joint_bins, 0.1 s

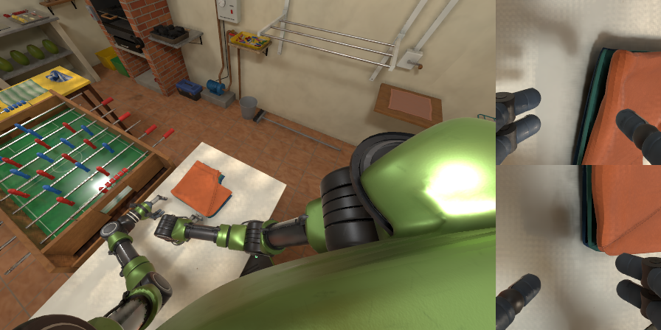R joints -56 15 74 6 -89 110, 387 127 99, 31 -47 -83, 51 -65 56, 59, tips 0 -39 146, 12 37 147, -12 37 147. L joints 27 8 69 78 -78 82, 568 262 95, 32 -49 -81, 50 -64 59, 58, tips 0 38 145, 12 -37 146, -12 -37 147. Torso joints 776. Base. Head -26 57. Camera 109 -15 968, 48 -24 -84, -43 -90 1

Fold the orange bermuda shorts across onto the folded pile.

128 127 131 129 126 128 119 128 128 128 128 128 128 128 128 128 129 127 130 128 127 129 117 128 128 128 128 128 128 128 128 128 128 128 128 128 128 128
